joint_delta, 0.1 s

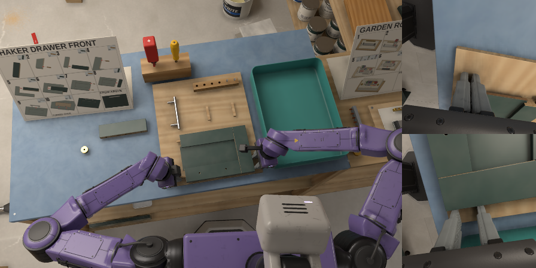R joints 104 37 55 119 74 63 -37, 392 -86 889, -2 14 -99, 99 13 0, 29. L joints 46 79 109 135 55 74 130, 345 207 885, 3 -30 -95, 99 12 0, 6. Torso joints 795. Base. Camera 86 125 2066, 33 -1 -94, -4 -100 0

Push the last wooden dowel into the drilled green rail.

R500500500500500500499500 L502489499500493504507494 B500500500
